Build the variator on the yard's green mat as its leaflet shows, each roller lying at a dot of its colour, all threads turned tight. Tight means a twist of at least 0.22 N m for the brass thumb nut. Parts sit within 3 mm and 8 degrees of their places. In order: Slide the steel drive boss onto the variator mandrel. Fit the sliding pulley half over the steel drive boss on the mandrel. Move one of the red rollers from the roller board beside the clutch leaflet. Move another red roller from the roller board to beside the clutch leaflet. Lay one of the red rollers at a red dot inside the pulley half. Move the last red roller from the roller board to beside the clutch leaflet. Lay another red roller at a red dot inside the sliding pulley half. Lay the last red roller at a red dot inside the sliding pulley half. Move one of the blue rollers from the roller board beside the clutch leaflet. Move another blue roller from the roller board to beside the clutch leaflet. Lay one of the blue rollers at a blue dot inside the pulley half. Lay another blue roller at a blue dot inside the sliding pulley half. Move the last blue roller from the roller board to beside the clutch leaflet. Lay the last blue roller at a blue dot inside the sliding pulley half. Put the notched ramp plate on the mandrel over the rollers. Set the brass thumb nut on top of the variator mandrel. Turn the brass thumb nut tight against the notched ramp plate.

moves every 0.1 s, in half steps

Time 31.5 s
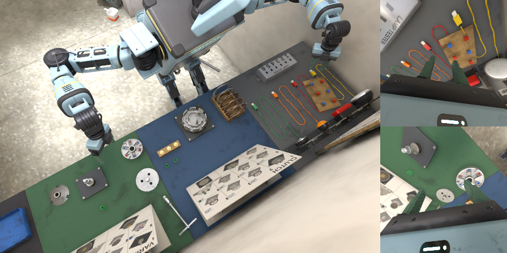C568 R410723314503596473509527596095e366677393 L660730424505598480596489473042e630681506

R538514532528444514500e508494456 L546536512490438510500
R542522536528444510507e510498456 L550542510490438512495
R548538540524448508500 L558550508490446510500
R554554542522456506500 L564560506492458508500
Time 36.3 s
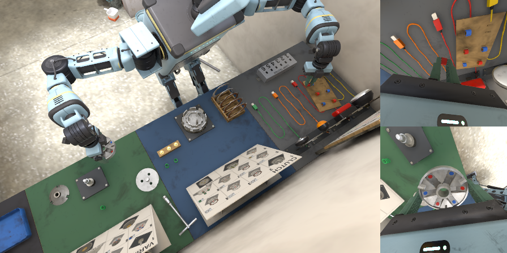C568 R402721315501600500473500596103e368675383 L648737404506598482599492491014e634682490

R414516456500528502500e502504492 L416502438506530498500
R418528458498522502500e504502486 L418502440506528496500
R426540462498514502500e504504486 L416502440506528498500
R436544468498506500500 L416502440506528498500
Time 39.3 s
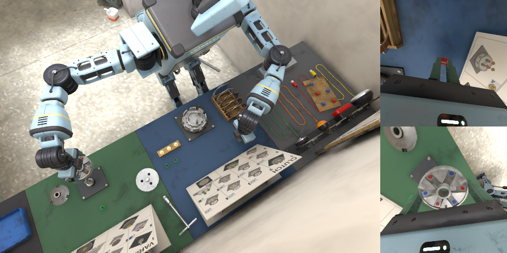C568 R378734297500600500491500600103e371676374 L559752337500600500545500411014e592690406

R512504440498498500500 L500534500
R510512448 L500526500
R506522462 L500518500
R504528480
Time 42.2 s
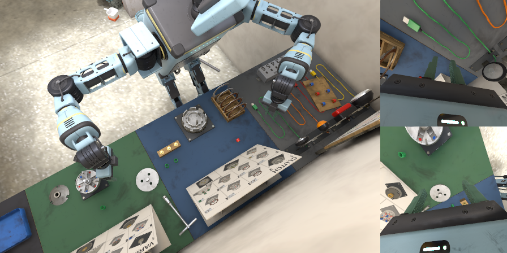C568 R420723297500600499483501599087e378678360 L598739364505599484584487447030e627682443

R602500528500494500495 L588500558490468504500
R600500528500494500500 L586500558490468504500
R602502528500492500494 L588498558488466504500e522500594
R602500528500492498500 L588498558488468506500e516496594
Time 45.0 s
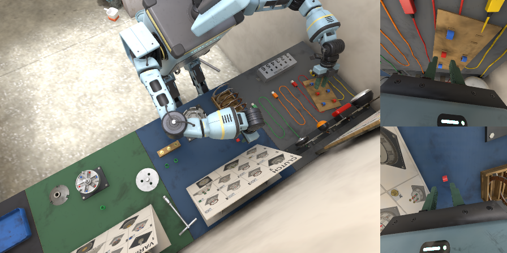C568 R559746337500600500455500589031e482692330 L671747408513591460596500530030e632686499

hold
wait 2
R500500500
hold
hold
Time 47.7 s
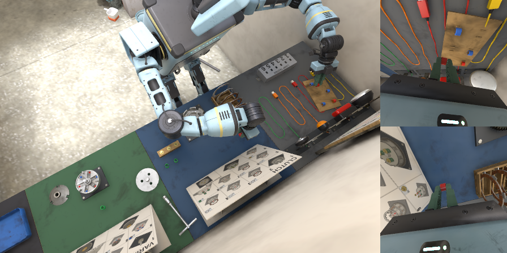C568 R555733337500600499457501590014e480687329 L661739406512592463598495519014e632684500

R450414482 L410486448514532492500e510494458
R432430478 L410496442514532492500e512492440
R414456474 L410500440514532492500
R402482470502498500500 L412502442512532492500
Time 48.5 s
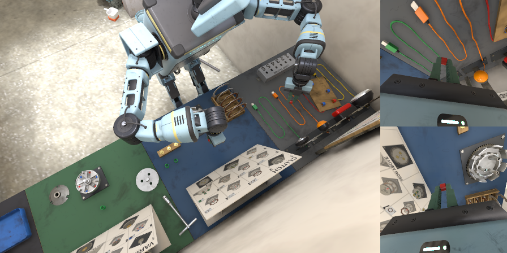C568 R516720325500600499455501589014e443680322 L622738380507597477593486467014e634683470

R398500470502498500500e400502514 L412500442512534496500
R398502468e402502520 L412502442512534496500
R396502468500498502500e406504526 L412502442512534498500
R396498468e404500534 L414496440512534498500
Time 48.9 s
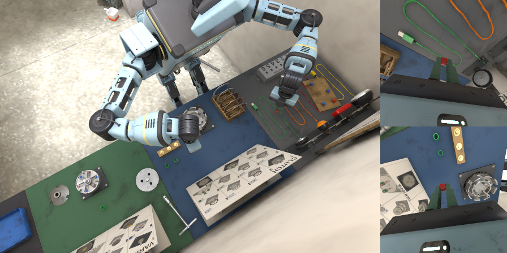C568 R493720318500600500454500589014e421681327 L603738367504599485581488443014e629682449

R396500470500498500500e408498540 L412500442512534498500
R396500468e414498544 L410500442510534498500
R398500468500498500500e424496546 L412502444510532500500
R398498470e428494550 L414502442510532500500
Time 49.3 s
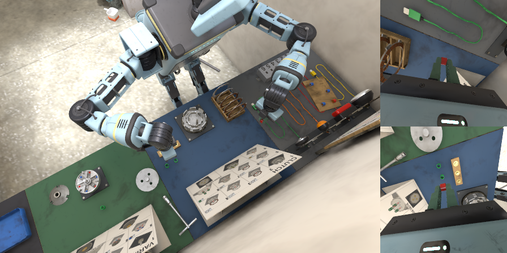C568 R470720311501600500452501588014e401680336 L583738354501600493563494423014e618681428

R396498470500498502500 L414506442510532500500
R396502468 L412514444508530502500
R396502468500498500500 L420528448506522502500
R396500470500498500500 L430540454504514500500
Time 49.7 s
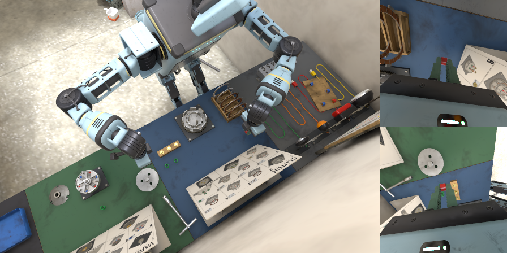C568 R447720304500600500451500587014e388679348 L565743341500600500547500412014e601683411

R398500472 L448540468500508500500
R398500470500498500500 L468530480
R398498470 L486516492
R398498470
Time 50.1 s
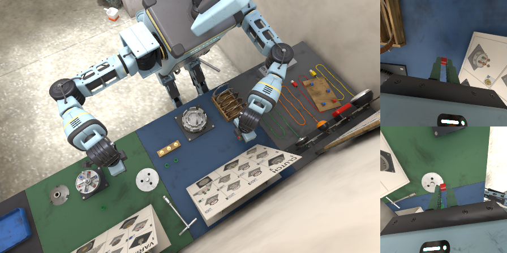C568 R424720297501600500450500587014e380678357 L559749338500600499545499411014e593687406

R396500470500498502500e482502522 L500500500
R396502470
R398502470
R398506470500498500500
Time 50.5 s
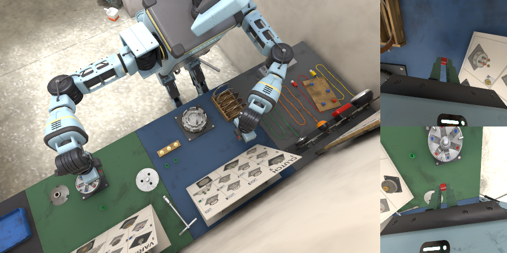C568 R401720290501600500449500586014e377678362 L559749337500600499545499411014e593687406

R400516470
R404532472498498502500
R416548474
R430554478
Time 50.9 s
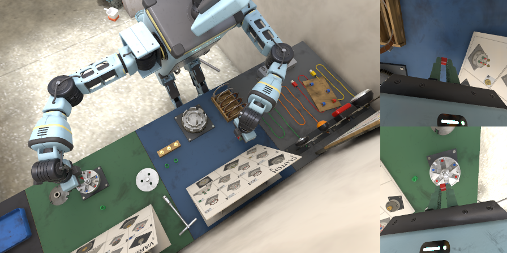C568 R381728284500600500448500585014e377678361 L559749338500600499545499411014e593687406

R450546484
R468534490
R486518496
hold
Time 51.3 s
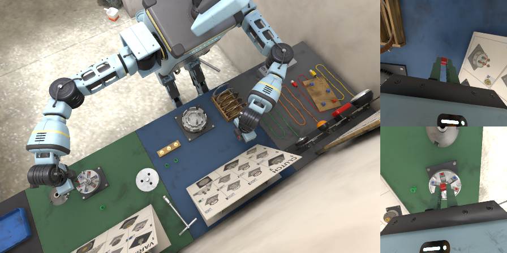C568 R375735282500600500448500585014e379678359 L559749337500600499545499411014e593687406

hold
hold
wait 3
R500520498 L500516500502500500500
R500538498 L500534500
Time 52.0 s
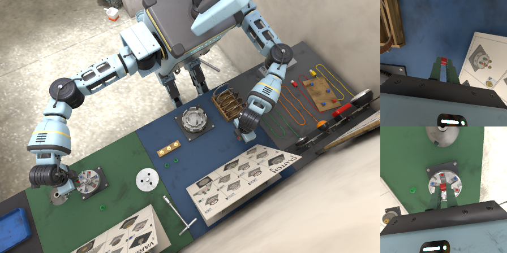C568 R375738282500600500448500585014e379678359 L559751338500600500545500411014e592688406

R498538498 L500540498
R498530498 L500534498
R500526500 L500524500
R500522500 L502516500
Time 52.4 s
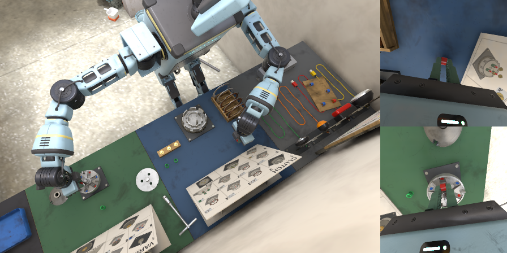C568 R375744282500600500448500585014e379679358 L559758337500600500545500411014e591692406

R500520500 L500510500
R500520500500500500510 L500504500500500500517
R500512500500500500503
hold
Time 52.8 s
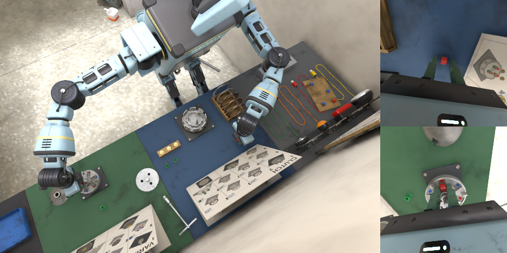C568 R375748282500600500448500585017e380679357 L559759337500600500545500411031e591692406

hold
hold
hold
R500476500 L500474500
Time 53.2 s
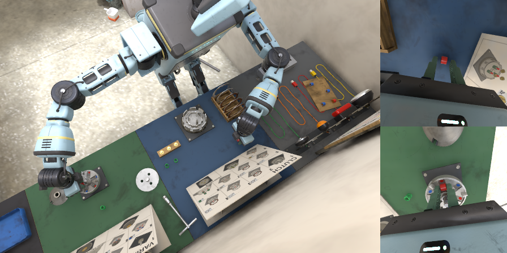C568 R375747282500600500448500585017e380679357 L559758337500600500545500411031e591692406

R502450502 L502446502
R512428506 L512424508498496498500
R528416510e490496512 L528418514496490498500
R550420514e490502510 L556440528492482498500
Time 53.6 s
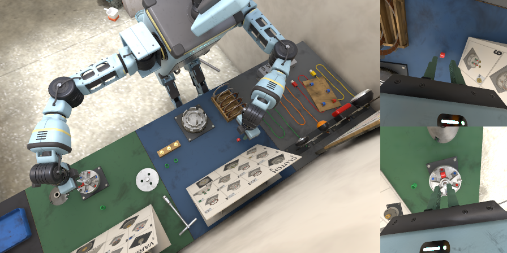C568 R379731283500600499448501585017e378678360 L563742340501600497550497413031e596684408

R572434520502502500500 L580470542486474498500
R590460526 L592490550484470498500
R598484528500502500503 L596500550484470500500
R600496528 L594502548484470500500
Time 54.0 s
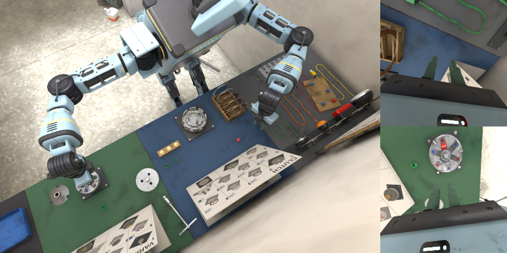C568 R399723289499600499449500586020e377678362 L584740351504599486568487428031e614682424

R602500530 L592502548484470500500
R604500530 L592502548484470502500
R604500528502502498500 L594504550484470504500
R604502528 L594504548482470504500
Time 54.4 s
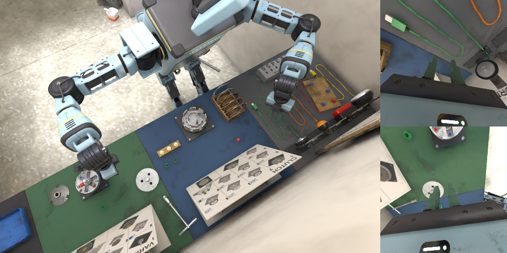C568 R422723296500600500450500587020e378678360 L604740362508596474583479448031e627684444

R604502530500502500503 L594502548482470504500e536500598
R602500530500502500500 L592500548482472504500
R602500530 L594500548482472506500
R602500530 L592502548482472508500
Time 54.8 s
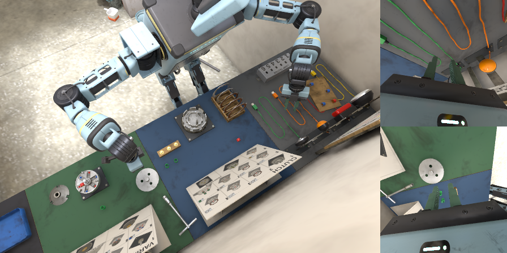C568 R444723303500600500451500587023e384679352 L625741373511592463593477471031e634685465

R602500528500502500500 L592502548482472508500
R602500528e550502448 L594502550482472508500
R602500530500502498503 L594502548480474508500
R602498530 L594502548480474510500
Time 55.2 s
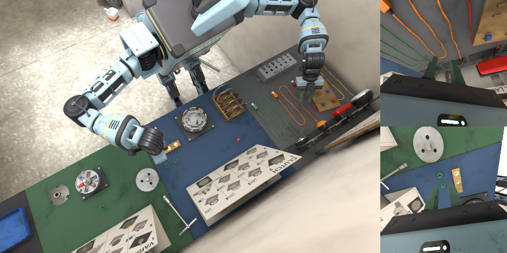C568 R467723310500600499452501588026e395680341 L646741384515587452598480495031e634687484

R602502530 L594500550480474512500
R602502530 L594502550480474512500e490496560
R604500530500502500500 L594502548480474512500e490494550
R604500530 L594504546480476512500e492500536
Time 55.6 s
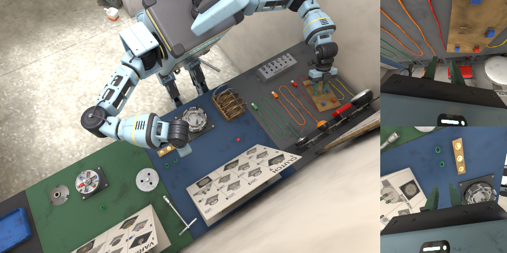C568 R487723316500600500453500588026e413681330 L664741394517581444598489514031e632686497

R602500530 L594510544482478512500e494504524
R602500530500502500500 L594520528484482510500e500508498
R602500530500502500503 L588532512488488508500
R602502530 L566534498494494504500
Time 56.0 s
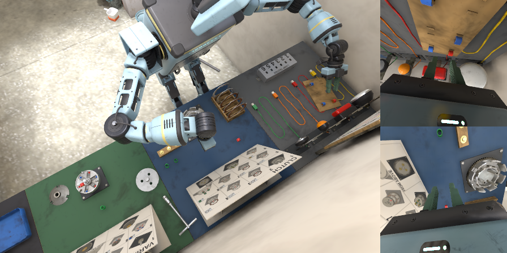C568 R512723323500600500454500589029e434682323 L687746401519574436596500529031e632688497

R602502530e600494490 L542528492
R602500530500502498500 L518514492
R602500530 L504504498
R598510530
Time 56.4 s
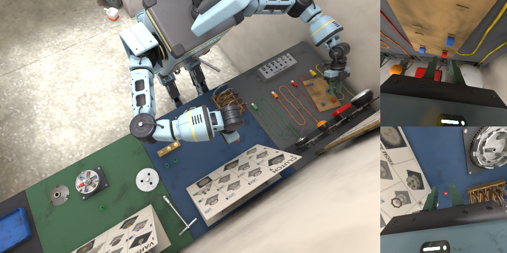C568 R535724330500600500455500589029e457681323 L690749400520574436596500529031e633691493

R594526530
R586548526500502500500
R574568522
R558578518
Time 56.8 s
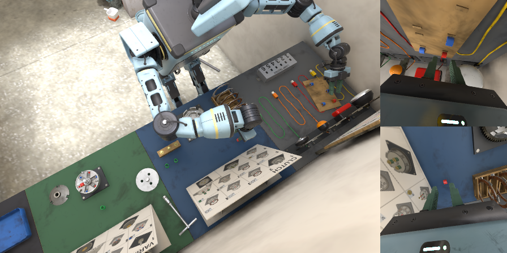C568 R553735336499600501456499590029e476685327 L690749400520574436596500529031e633691493

R544576514
R530558508
R520538504
R508518502
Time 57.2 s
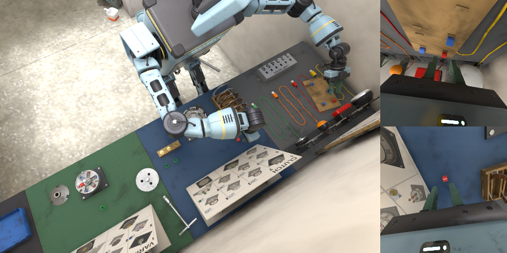C568 R560746338500600501456499590029e483692331 L690749400520574436596500529031e633691493

R500506500
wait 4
R500500500
hold
hold
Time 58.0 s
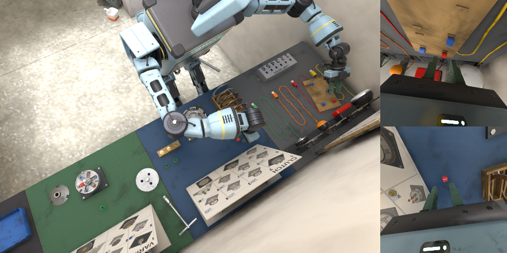C568 R559747337500600500456500590029e483692331 L690749400520574436596500529031e633691493

R498516502498498500500 L504512490500498500500
R494534504 L508522480
R492542502 L510528476
R492540502 L510526478
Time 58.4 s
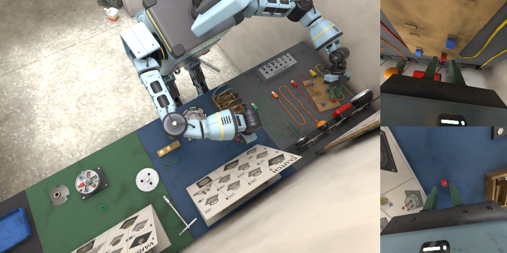C568 R558754338500600500455500589029e482695331 L692753396520574436596500530031e633693488

R496532502 L506522482
R500524502 L504516486500498500500
R500512500
R500504500 L500504498500500500500
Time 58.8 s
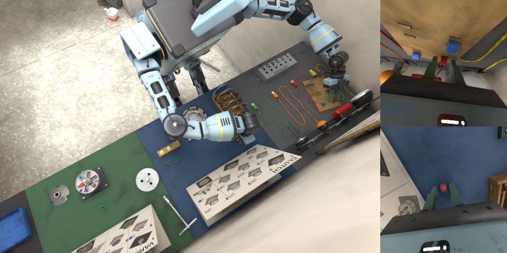C568 R558758338500600500455500589029e482698331 L693756394520574436595500530031e633696484

hold
R500500500500500500471 L500500500500500500469
R500500500
hold
